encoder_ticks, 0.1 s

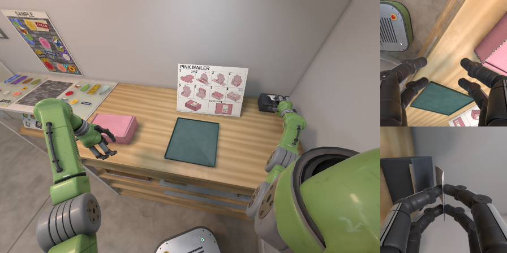R joints 55 21 45 16 87 -30 -76, 596 -748 959, 86 -47 -21, 18 -10 98, 0, tips 18 -6 145, 18 5 145, -18 6 146, -18 -5 146. L joints 7 0 82 34 78 -150 -116, 552 189 984, 4 -24 -97, 100 5 3, 50, tips 18 33 147, 18 -33 146, -18 -33 146, -18 33 147. Torso joints 700. Base. Head -19 50. Camera 107 -27 1543, 61 -21 -77, -32 -95 0
2676,2284,2559,2233,3039,1704,1179,0,18,-6,145,18,5,145,-18,6,146,-18,-5,146,2124,2043,2981,2435,2933,336,733,50,18,33,147,18,-33,146,-18,-33,146,-18,33,147,700,0,0,2048,1833,2615

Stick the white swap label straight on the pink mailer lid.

2675,2277,2567,2233,3035,1705,1182,0,18,7,139,18,-15,135,-18,-15,135,-18,14,135,2127,2045,2979,2434,2934,336,730,50,18,33,147,18,-33,146,-18,-33,146,-18,33,147,700,1,5,2045,1834,2615
